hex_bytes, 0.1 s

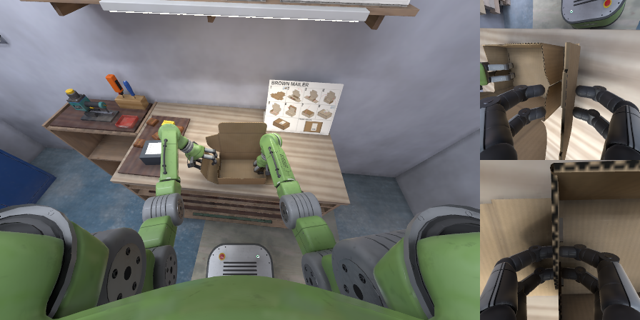R 134 777 447, -1 100 2, -100 -1 -1, 0, tips 19 -9 128, 18 4 128, -18 7 129, -18 -8 129. L -147 693 443, 52 86 0, -86 52 -1, 41, tips 19 29 131, 18 -29 130, -18 -28 130, -18 27 131. Base. Head 0 57. Camera 776, 1 83 56, 100 -1 0

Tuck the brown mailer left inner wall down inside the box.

7FE804800800800800FFF80080080080080080080080080080080080080185F77892A7F480BB5180080080080081580080081580080083E803800800800800800
